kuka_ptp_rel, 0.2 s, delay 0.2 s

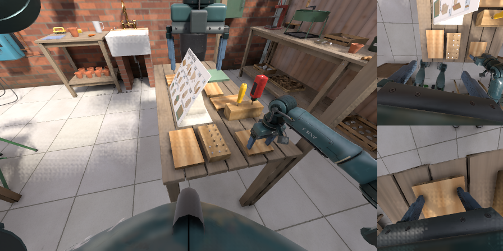R joints 44 47 -43 93 -120 99 17, 482 -306 30, 2 0 -100, -23 97 0, 81. L joints 125 1 -104 59 -53 98 -124, 483 -19 368, 0 0 -100, 0 -100 0, 110. Torso joints 350. Base. Head 0 44. Camera 109 1 502, 72 0 -69, 0 -100 0

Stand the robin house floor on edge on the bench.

R: PTP_REL {A1 0.86, A2 0.15, A3 0.30, A4 0.51, A5 0.56, A6 1.17, A7 0.28}
R: GRIP(82.0)
L: PTP_REL {A1 0.11, A2 0.23, A3 0.03, A4 0.46, A5 0.02, A6 -0.14, A7 0.20}
